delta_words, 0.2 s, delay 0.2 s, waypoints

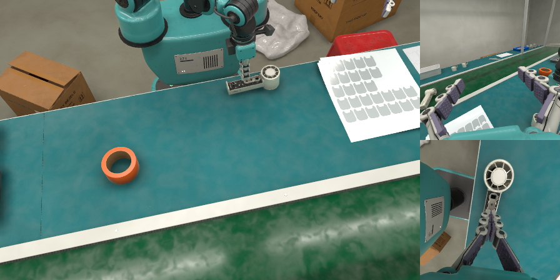R 70 896 761, 7 100 2, 20 0 -98, 0. L 343 648 756, -33 7 -94, -94 -11 32, 116. Camera 1714, -4 86 51, 100 4 0

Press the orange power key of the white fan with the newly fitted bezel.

R down 5 tipaway 0 L right 0 tipaway 0
